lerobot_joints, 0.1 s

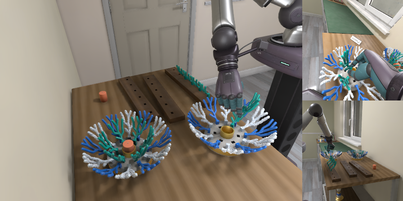R joints 47 60 62 124 -48 12 -6, 402 164 115, -22 21 -95, 64 77 2, 1, tips 15 35 124, 16 56 126, 7 45 63, -10 42 56, -22 42 51. Torso joints 729. Base. Camera 810 531 508, -25 -78 -57, -94 34 -6
{"j1.pos": 47.5, "j2.pos": 59.5, "j3.pos": 62.1, "j4.pos": 123.9, "j5.pos": -48.2, "j6.pos": 11.9, "j7.pos": -5.6, "grip.pos": 1, "thumb_x.pos": 14.8, "thumb_y.pos": 35.0, "thumb_z.pos": 124.2, "index_x.pos": 16.0, "index_y.pos": 55.8, "index_z.pos": 125.9, "middle_x.pos": 6.7, "middle_y.pos": 45.4, "middle_z.pos": 62.7, "ring_x.pos": -10.4, "ring_y.pos": 42.4, "ring_z.pos": 56.0, "little_x.pos": -22.0, "little_y.pos": 41.9, "little_z.pos": 50.9, "t1.pos": 729.2, "forward.pos": 0.0, "left.pos": 0.0, "turn_left.pos": 0.0}

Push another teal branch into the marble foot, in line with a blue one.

{"j1.pos": 40.1, "j2.pos": 62.6, "j3.pos": 55.7, "j4.pos": 121.3, "j5.pos": -50.4, "j6.pos": 7.9, "j7.pos": -5.9, "grip.pos": 0, "thumb_x.pos": 16.1, "thumb_y.pos": 49.8, "thumb_z.pos": 119.2, "index_x.pos": 18.4, "index_y.pos": 39.8, "index_z.pos": 119.9, "middle_x.pos": 6.7, "middle_y.pos": 44.9, "middle_z.pos": 62.7, "ring_x.pos": -10.6, "ring_y.pos": 42.7, "ring_z.pos": 55.8, "little_x.pos": -21.5, "little_y.pos": 41.5, "little_z.pos": 51.2, "t1.pos": 729.3, "forward.pos": -0.2, "left.pos": 0.0, "turn_left.pos": 0.0}
